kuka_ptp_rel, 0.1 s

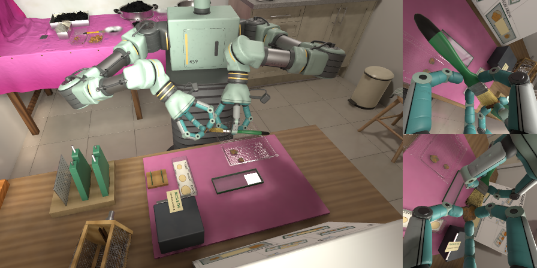R joints 74 42 -61 121 -126 74 -144, 509 -42 199, 38 66 -64, 80 10 59, 24, tips 0 -22 132, 17 9 132, -16 9 132. L joints 94 25 -80 119 -148 112 47, 507 38 186, 49 -13 -86, 86 -11 51, 31, tips 0 25 132, 19 -11 131, -20 -12 132. Torso joints 293. Base. Camera 1051 -126 688, -73 9 -67, 12 99 1

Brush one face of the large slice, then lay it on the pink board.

R: GRIP(9.2)
L: PTP_REL {A1 -0.19, A2 -0.89, A3 -0.27, A4 -0.49, A5 -0.41, A6 -0.02, A7 0.41}
L: GRIP(15.8)
